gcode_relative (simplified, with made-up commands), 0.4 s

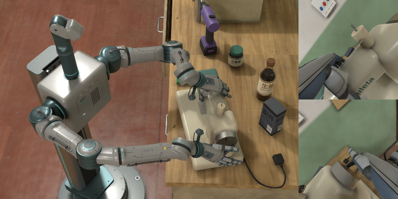R 694 168 216, -10 93 -35, 93 -4 -36, 0, tips 56 104 74, 21 85 123, 4 150 97, -17 141 93, -40 120 81. L 556 312 247, 0 17 -99, -75 -66 -11, 92, tips 12 7 122, 19 -110 116, 3 -90 123, -13 -92 120, -29 -98 101. Camera 1132 -754 1721, -42 47 -77, 79 61 -6

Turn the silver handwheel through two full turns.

T1 G91 G1 X10.3 Y-10.8 Z0.3 A0.0 B0.0 C0.0 S0.4
T2 G91 G1 X-2.1 Y0.6 Z0.1 A0.0 B0.0 C0.0 S77.3
T2 M100 (thumb) -1.8 4.3 -1.2
T2 M100 (index) -2.0 -7.7 -3.1
